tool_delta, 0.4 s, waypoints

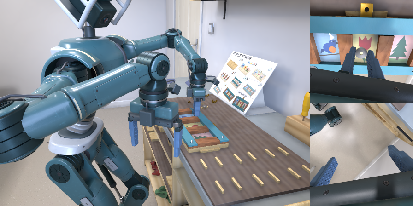R -8 321 518, 0 100 0, 89 0 -45, 110. L 174 421 952, 0 100 0, 1 0 -100, 25. Base. Camera 515, -1 36 93, 100 2 0

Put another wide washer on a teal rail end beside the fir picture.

R500500500 L463636497499501501495 B500500500
